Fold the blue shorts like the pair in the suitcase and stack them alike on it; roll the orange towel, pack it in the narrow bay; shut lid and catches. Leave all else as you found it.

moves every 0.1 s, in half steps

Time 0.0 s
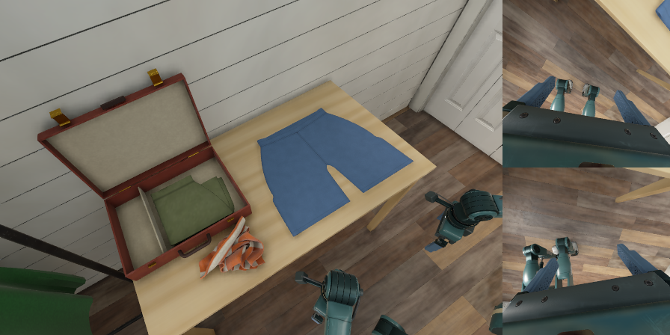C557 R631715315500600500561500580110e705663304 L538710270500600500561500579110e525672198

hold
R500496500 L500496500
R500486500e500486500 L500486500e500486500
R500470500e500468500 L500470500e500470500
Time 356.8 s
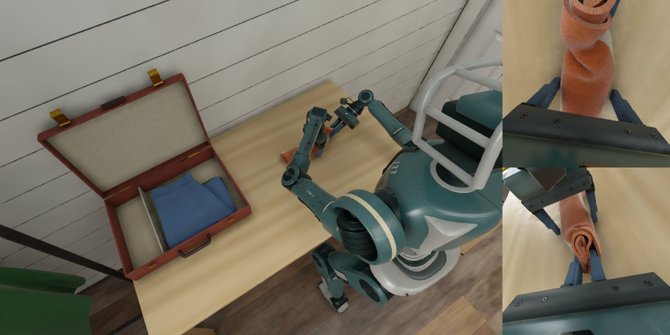C557 R574742447429558461457507590014e650722404 L553749431500600500547500412093e525699362

hold
L499500501500500500497
L499500501500500500496
L501500501500500500497
hold
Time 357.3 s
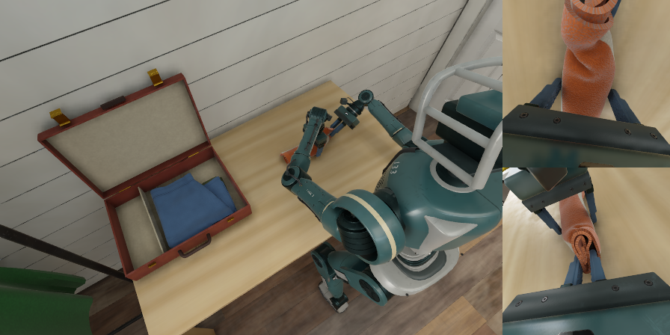C557 R574742447429558461457507590014e650722404 L553749431500600500547500412087e525699362

L500500500500500500497
hold
L500500500500500500497
L500500500
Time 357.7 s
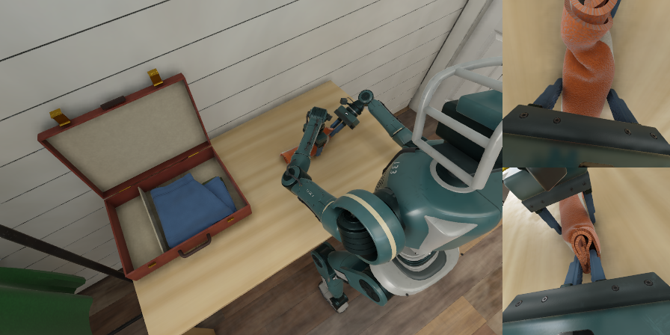C557 R574742447429558461457507590014e650722404 L553749431500600500547500412081e525699362

L500500500500500500497
hold
L500500500500500500497
hold
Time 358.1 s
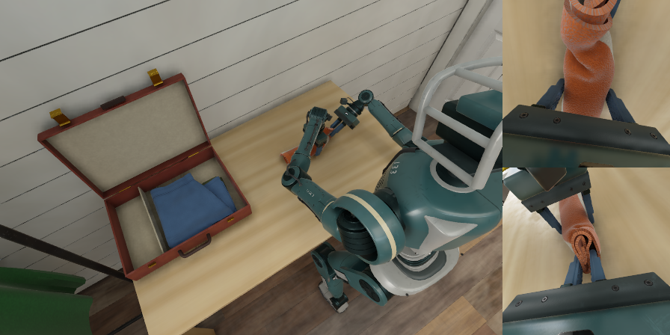C557 R574742447429558461457507590014e650722404 L553749431500600500547500412075e525699362

L500500500500500500497
hold
hold
hold
L500500500500500500497
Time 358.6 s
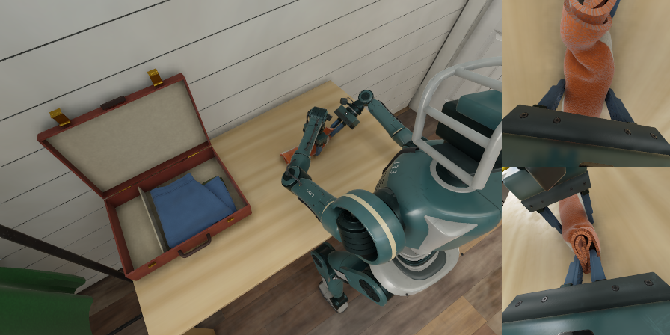C557 R574742447429558461457507590014e650722404 L553749431500600500547500412072e525699362

L500500500500500500508
L499500501500500500497
hold
hold
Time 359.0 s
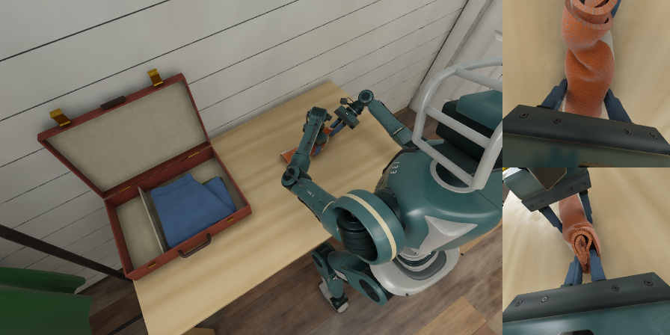C557 R574742447429558461457507590014e650722404 L553749431500600500547500412066e525699362

L500500500500500500497
hold
hold
L500502500500500500497
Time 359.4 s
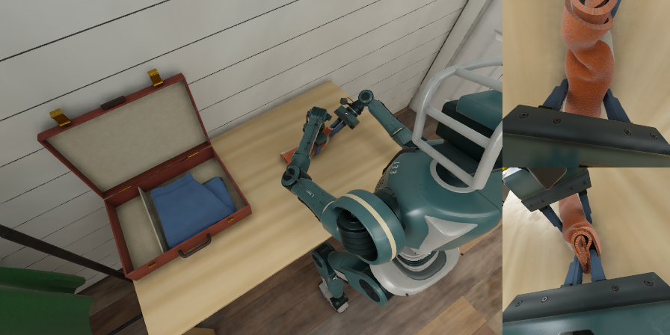C557 R574742447429558461457507590014e650722404 L553748431500600500547500412063e525699362

hold
L500500500500500500497
hold
L500500500500500500497
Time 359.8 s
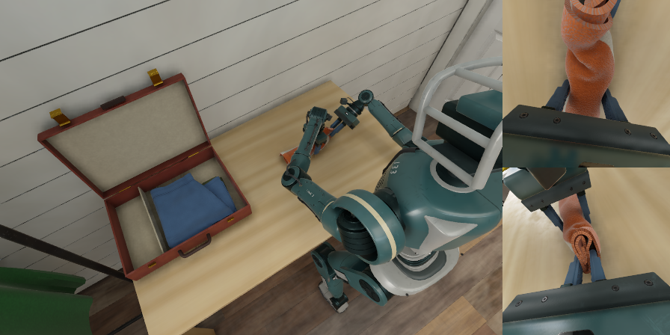C557 R574742447429558461457507590014e650722404 L553748431500600501547501412057e525699362

hold
L500502500500500500497
hold
hold
L500500500
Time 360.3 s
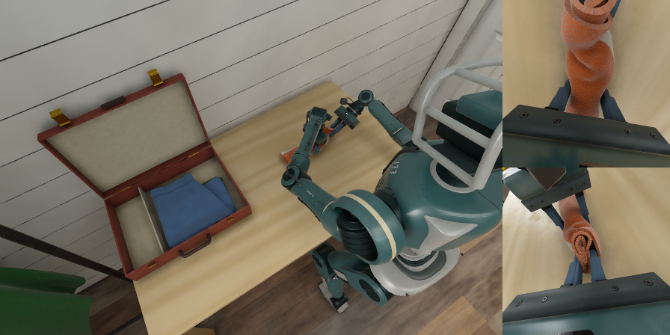C557 R574742447429558461457507590014e650722404 L553749431500600501547501412051e525700362

L500500500499500499497
L500500500499500499496
hold
L500500500500500500497
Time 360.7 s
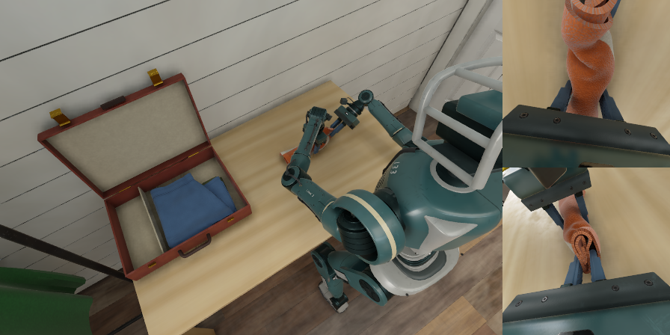C557 R574742447429558461457507590014e650722404 L553748431500600500547500412048e525699362

hold
L500502500500500500497
hold
L500502500500500500497
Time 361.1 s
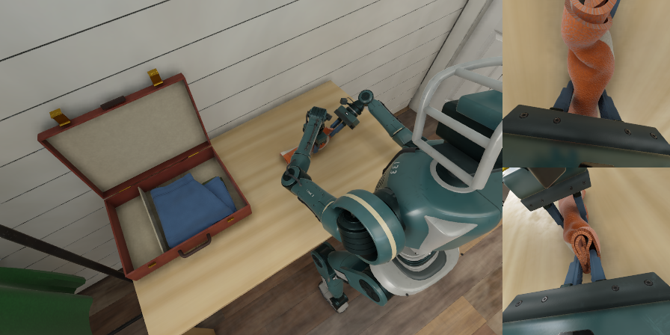C557 R574742447429558461457507590014e650722404 L553748431500600500547500412042e525699362

hold
hold
L500502500500500500497
hold
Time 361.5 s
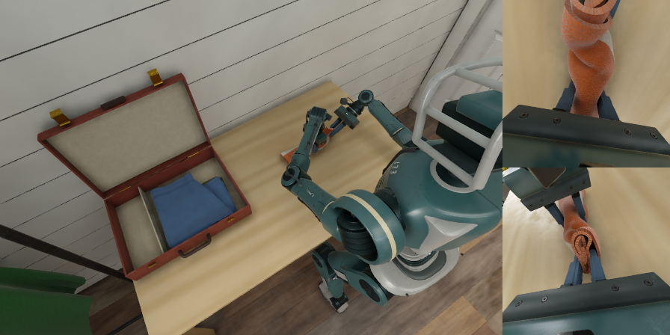C557 R574742447429558461457507590014e650722404 L553748431500600501547500412037e525699362

L500502500500500500497
hold
L500502500500500500497
hold
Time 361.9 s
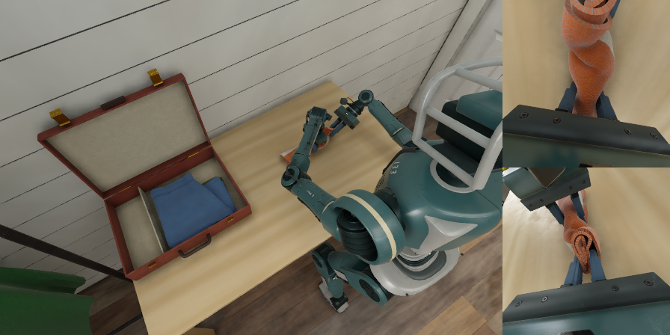C557 R574742447429558461457507590014e650722404 L553748431500600501547501412033e525699362

L500502500499500501497
hold
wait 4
R500500500500500500500 L500500500
hold
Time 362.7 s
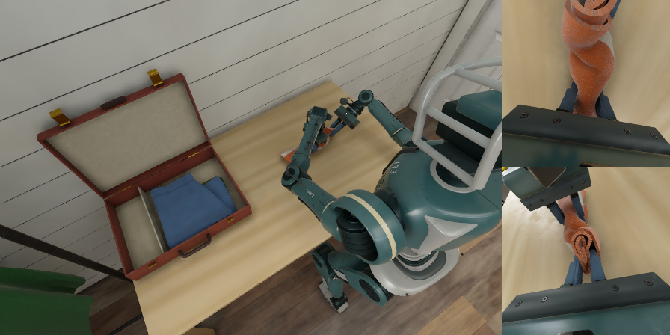C557 R574742447429558461456507590014e650722404 L553748431500600501547501412031e525699362

hold
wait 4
L500502500500500500497
L500502500500498500500
L500502500499498499497
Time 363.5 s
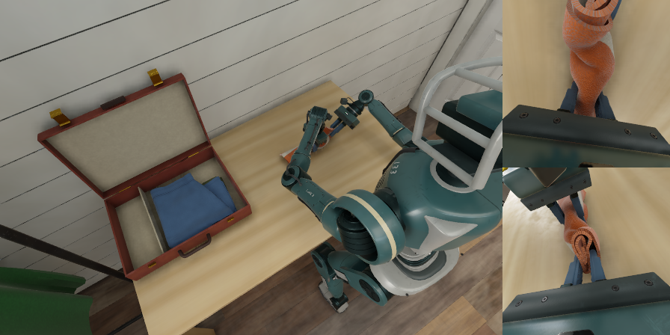C557 R574742447429558461456507590014e650722404 L553748431500600501548501412027e525699362

hold
L500502500500500500497
hold
hold
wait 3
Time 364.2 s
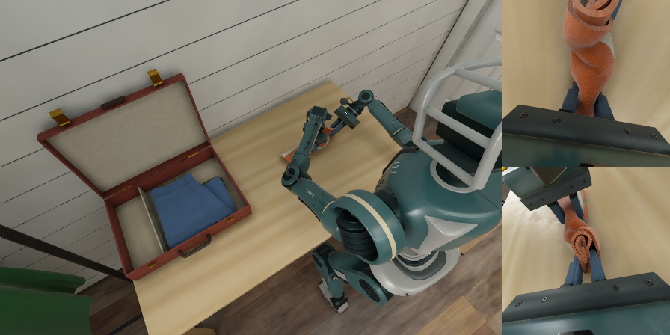C557 R574742447429558461456507590014e650722404 L553748432500600501548500412026e525699362

R501502499499500499510
R501502499499500499506
hold
R500500500
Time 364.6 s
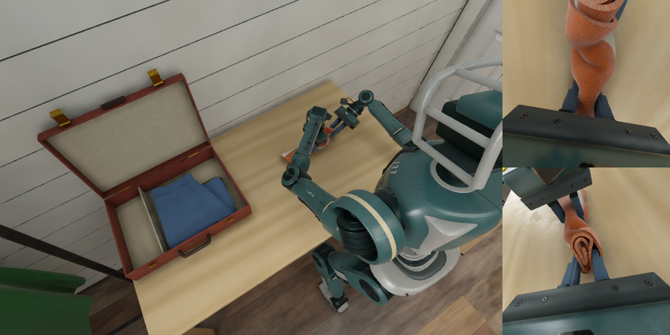C557 R574742447429558460456508590021e650722404 L553748432500600501548500412026e525699362

R500500500500500500509
hold
hold
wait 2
R504500501
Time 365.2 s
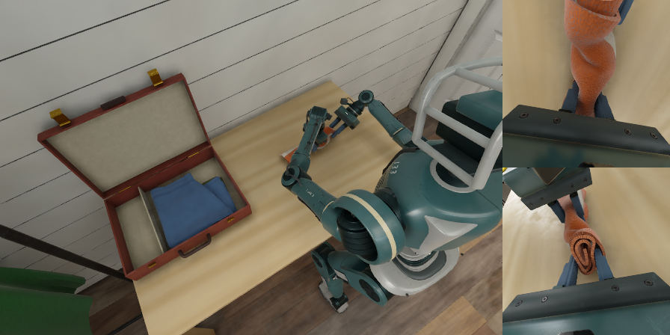C557 R574742447429558460456508590030e650722404 L553748432500600501548500412026e525699362

R510500504
R517500509
R522500515
R528498517
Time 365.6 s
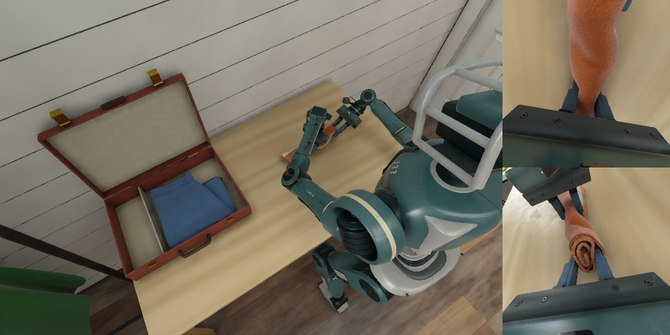C557 R577742449429558460456508590030e651722405 L553748432500600501548500412026e525699362

R531498518
R534500518
R531500518
R528498515
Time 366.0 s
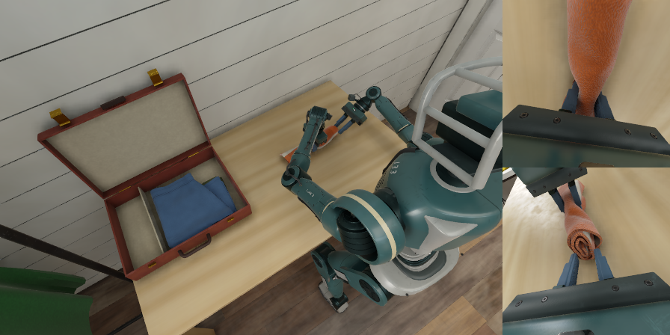C557 R584742452429558460456508590030e655720406 L553748432500600501548500412026e525699362

R522498512501500499503
R520492509501500496500
R517484509504500493505
R515474505504500493500
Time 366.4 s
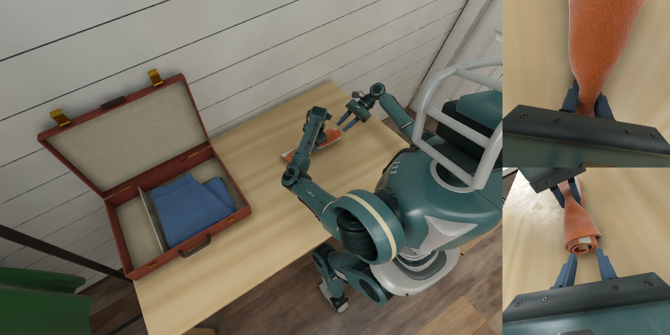C557 R588740454430561461457507590036e657719408 L553748432500600501548500412026e525699362

R514466500504500493504
R513458499506500492500e518490510
R510456499506500492500e525484517
R507472499e518486513
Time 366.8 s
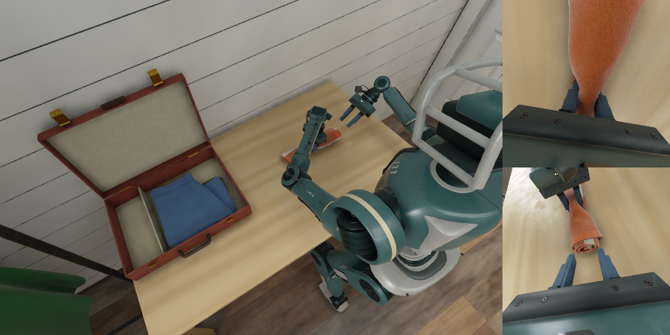C557 R591732454434566464457506590040e661717410 L553748431500600501548500412026e525699362

R503490500499500499500
hold
hold
R500500500
R500490500e501492499 L500492500e501490501
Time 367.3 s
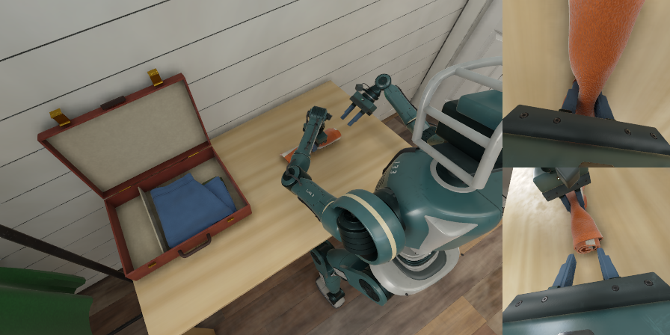C557 R591730454435566464457507590040e662716411 L553748431500600501548500412026e525699362

R500474500e501476499 L500476500e501474501
R500458500e501460501 L500458500500500500497e501460501
R500448500e501454501 L500448500e500454503
R500450500e501456501 L500448500e499454501
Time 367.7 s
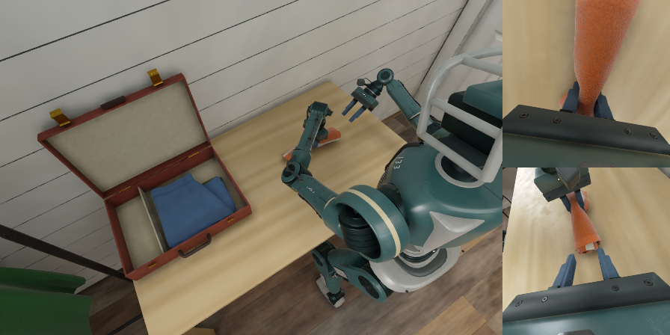C557 R591722454435566464457507590040e662709411 L553740431500600500548500412025e525692362

R500454500e500458500 L500452500e499456501
R500458500e500460500 L500456500e500458500
R500466500e500462497 L500466500e503460500
R500480500e500470494 L500480500e504470499
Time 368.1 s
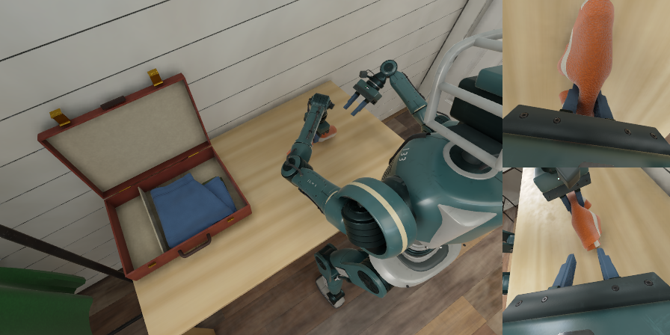C557 R591713454435566464457507590040e662700411 L553731432500600500548500412025e525683362

hold
R500502500
hold
hold
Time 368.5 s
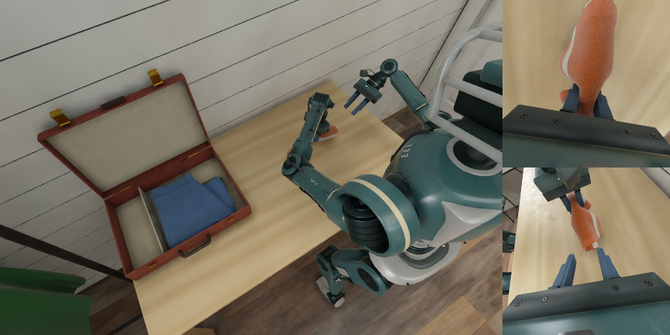C557 R591713454435566464457507590040e662698411 L553731431500600500548500412025e525682362

hold
hold
hold
L500500500
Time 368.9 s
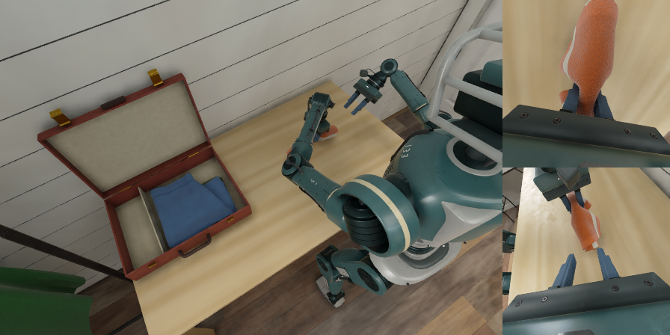C557 R591713454435566464457507590040e662698411 L553730431500600500548500412025e525682362

hold
hold
hold
hold
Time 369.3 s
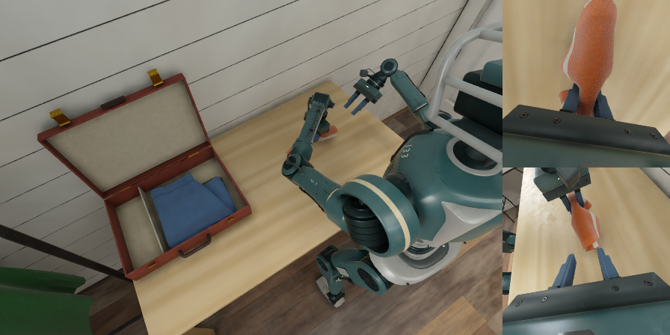C557 R591713454435566464457507590040e662698411 L553730431500600500548500412025e525682362

hold
hold
hold
hold
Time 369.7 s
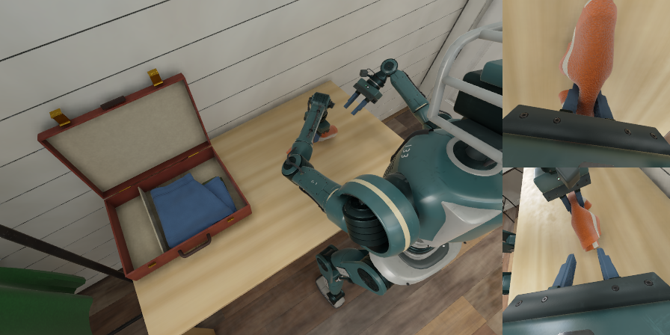C557 R591713454435566464457507590040e662698411 L553730431500600500548500412025e525682362

hold
hold
hold
hold
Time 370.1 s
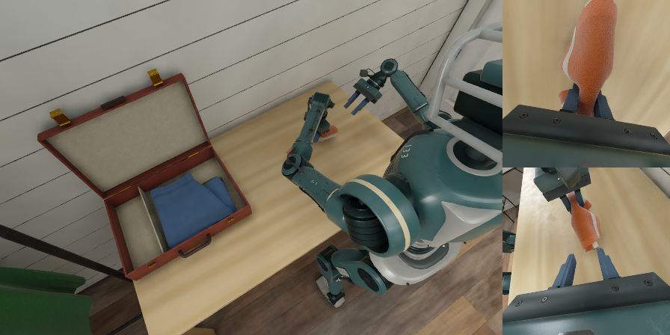C557 R591713454435566464457507590040e662698411 L553730431500600500548500412025e525682362

R503496497500504500500 L499488501500498500500
R504490496500508503500 L497478500500494500500
R507486493500510503500 L497468500500492500500
R506486492500510503500 L496466499500492500500
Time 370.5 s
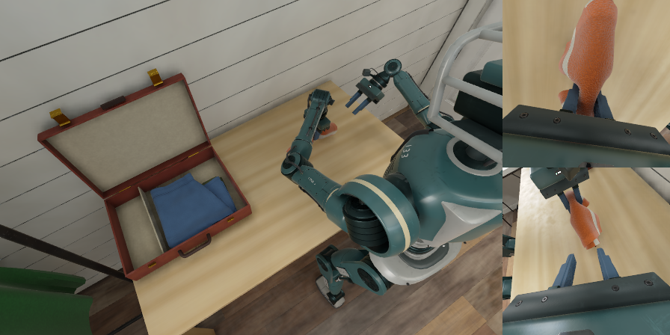C557 R592711453432566467462507592040e663700409 L552726432500600500552500414025e525681362

R507486490499512501500 L496462499500492500500
R510484490497510503500 L496460499500492500500
R512482489499510504500 L494458500500492500500
R512480489500510503500 L494458500499492501500
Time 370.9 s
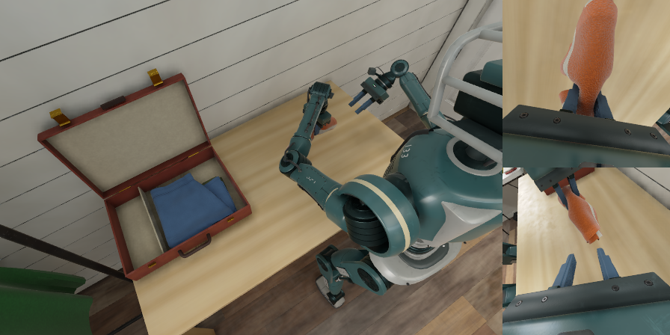C557 R594707451428564472469507595040e667702406 L551717431500600500557500418024e523678363

R512480489499510501500 L493462498499492501497
R512480489499510501500 L493464498500492500500
R513480488499510504500 L489468497500484500500e484482501
R513480488499510504500 L485470495500476500500e475474500
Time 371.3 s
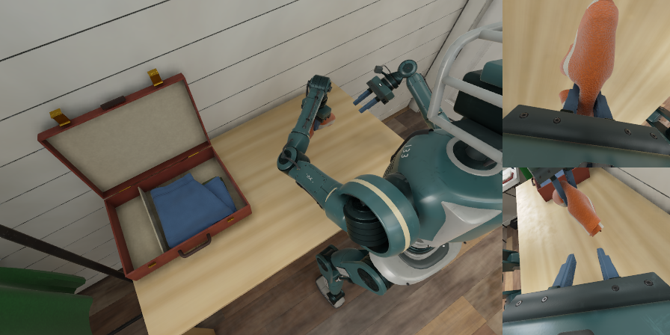C557 R597703448425562477476507597040e670704402 L549710431500600500564500423023e521675364

R512480486500510503500 L476472492500472500500e468472495
R512478486499510501500 L469474488500470500500e465476489
R513478488499510501500 L462472484500470500500e461476485
R512480489500510503500 L458472482500472500500e458474482
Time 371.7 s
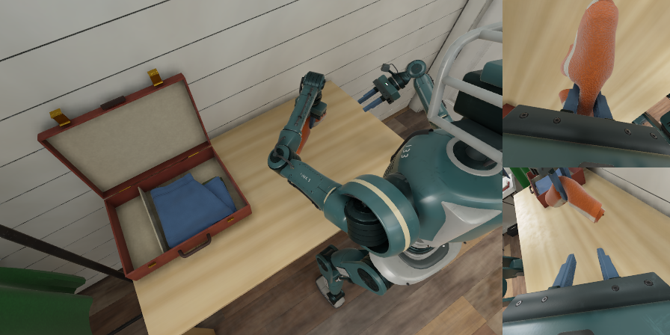C557 R600699445423561483484507598040e672705399 L542704428500600500579500438023e514669362

R512482489499510504500 L452474482500472500500e455470479
R510482487497510503500 L449474479500470500500e451464475
R510484490499508501500 L448476478500470500500e448456472
R509484492500508503500 L447478476500472500500e451458469
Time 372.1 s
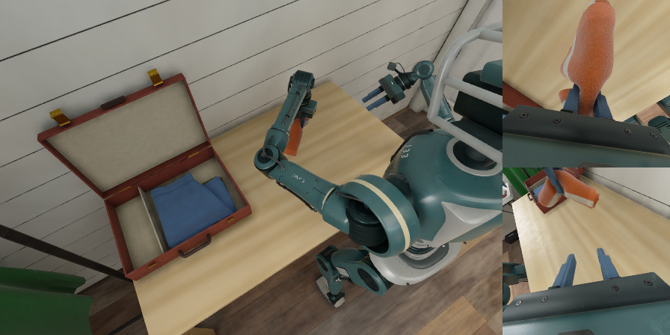C557 R602695443421560488490508599040e674706396 L532699424499600500590501456023e504662357

R507486493500510503500 L444482476499472499500e460474467
R506488494499510504500 L444482476499470499500e465482467
R506490494499510504500 L447486476500470500500e465476467
R504492496499510501500 L450490476500472500500e469482468
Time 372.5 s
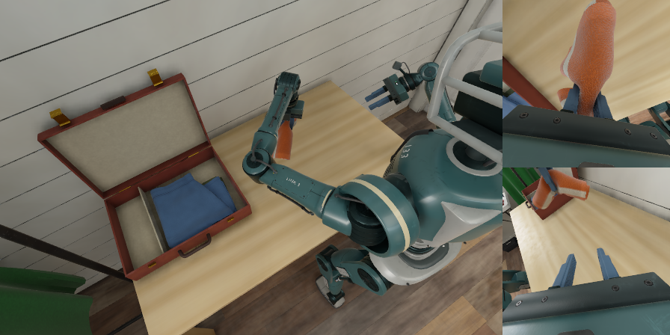C557 R603692442418558494498508600040e675708393 L520696419500600500597500476023e496656351

R503496497500506500500 L447492476500472500500e472490466
L445494475500472500500
L441494473500472500500
L438494471500472500500
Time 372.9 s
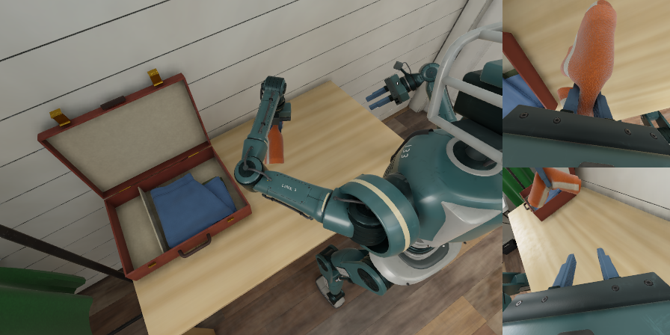C557 R603692442418558495500508600040e676708393 L508695413500600500600500496023e490655343

L434494469500472500500
L433496468500472500500
L433496468500472500500
L434496466500474500500
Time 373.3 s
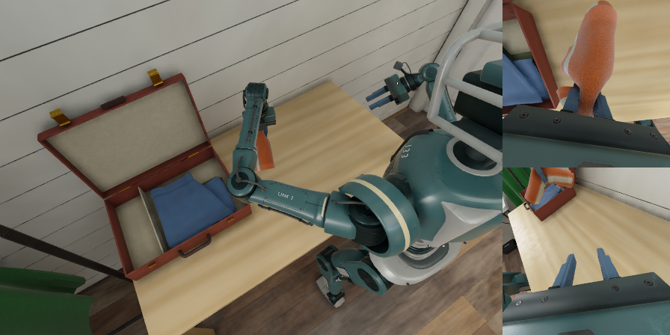C557 R603692442418558495499508600040e676708393 L494694407500600500599500516023e486655335

L438496468500474500500
L441498471499472501500
L447498474499472501500
L452498477500472500500
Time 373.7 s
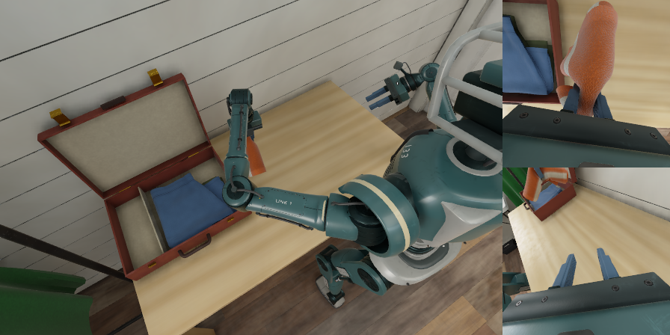C557 R603692442418558495499508600040e676708393 L482693401500600500594500534023e483654328

L462498481500472500500
L471498487500474500500
L485498493500484500500
hold
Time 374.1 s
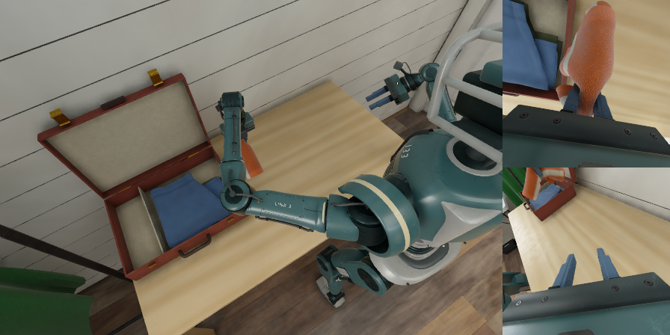C557 R603692442418558495499508600040e676708393 L477693398500600500588500548023e482654325

hold
L500500500
hold
hold
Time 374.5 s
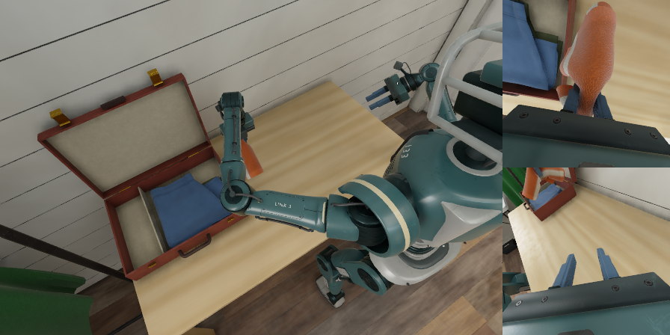C557 R603692442418558495499508600040e676708393 L477693398500600500588500548023e482654325

hold
hold
hold
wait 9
B500501500
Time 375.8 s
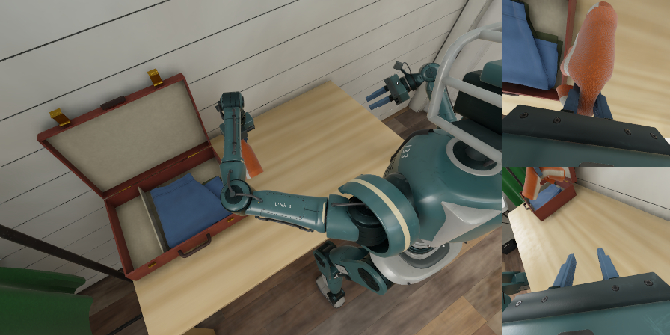C557 R603692442418558495499508600040e676708393 L477693398500600500588500548023e482654325

B500503500
B500507500
B500510500
B500513500
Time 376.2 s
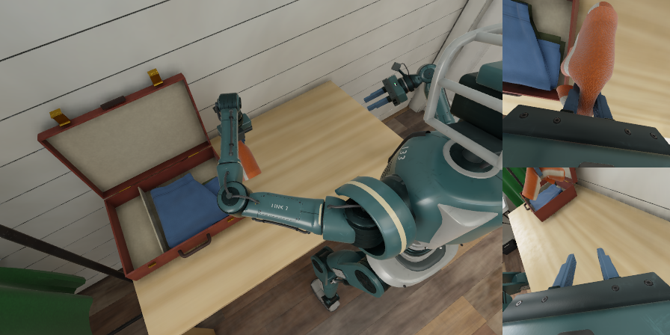C557 R601692440418558495499508600040e673708391 L474693397500600500588500548023e480654324

B500515500
B500518500
B500521499
B500524499
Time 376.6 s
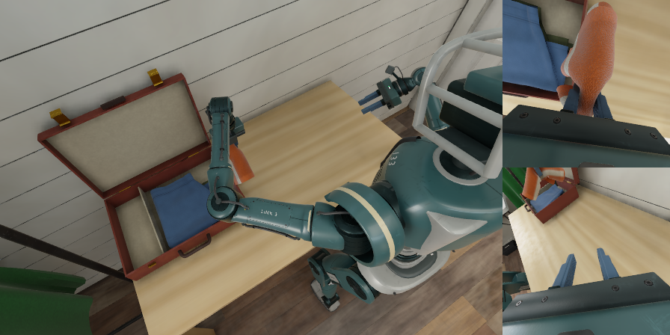C557 R594692436418558495500508600040e667708388 L467693393500600500588500548023e473654320

B500526500
B500528500
B501530500
B501532499
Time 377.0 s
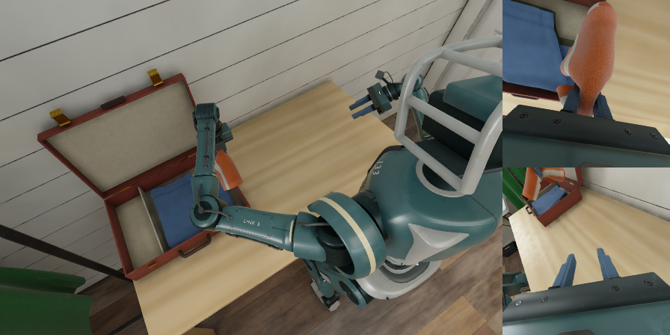C557 R583692430418558495500508600040e657708382 L457693387500600500588500548023e463654315

B500534499
B500536499
R500498500 B500537500
B500538500
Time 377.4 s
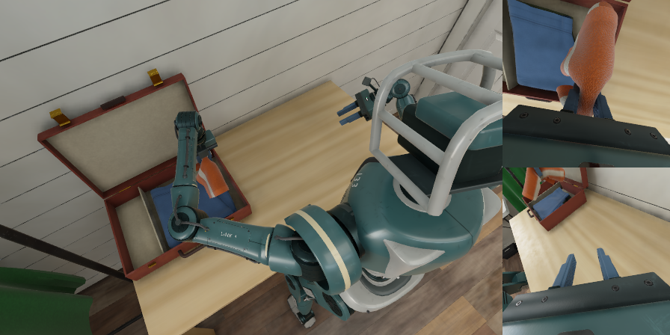C557 R570692423418558495500508600040e644708375 L443693380500600500588500547023e450654308

B500539500
B500540499
B500541499
B500541499
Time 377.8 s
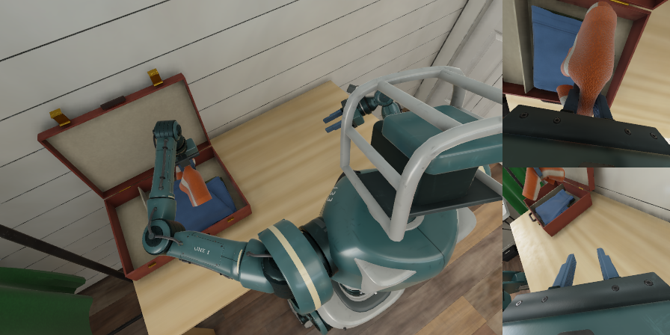C557 R555692415418558495500508600040e629708367 L429693372500600500588500547023e435654300

B501541500
B501541500
B500540500
B500539499
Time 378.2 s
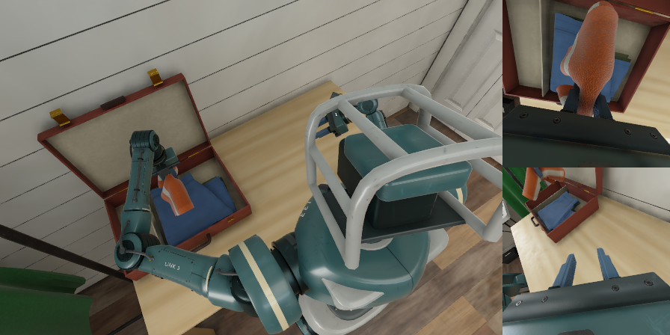C557 R540692407418558495500508600040e614708358 L413693364500600500588500547023e420654292

B500539499
B500539499
B500537500
B500535500
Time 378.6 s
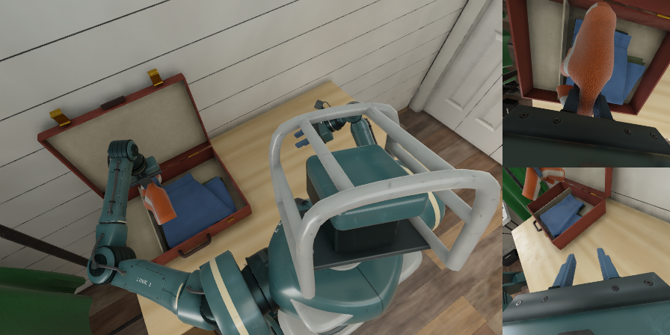C557 R526692399418558496500508600040e600708351 L400693356500600500588500547023e406654284

B501534500
B501532499
B500530499
B500528500
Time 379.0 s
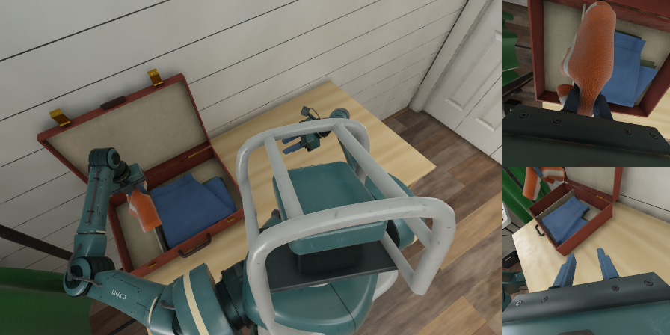C557 R515692393418558496500508600040e588708344 L388693350500600500588500547023e394654278

B500525500
B500523500
B500521499
B500518500
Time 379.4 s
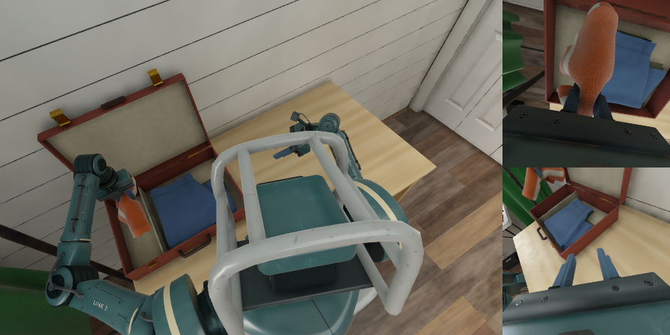C557 R507692388418558496501508600040e579708339 L380693346500600500588500547023e385654273

B500515500
B500512500
B500509500
B500506500
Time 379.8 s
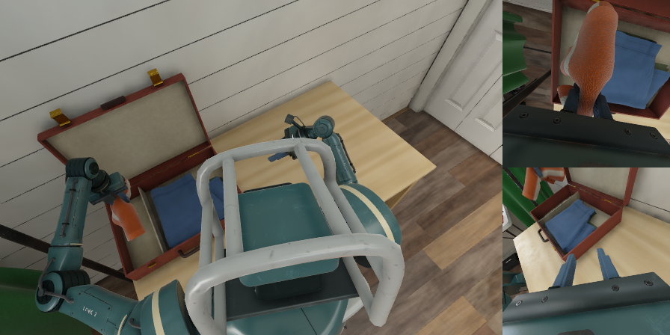C557 R502692386418558496501508600040e575708337 L375693344500600500588500547023e380654271

hold
hold
hold
hold
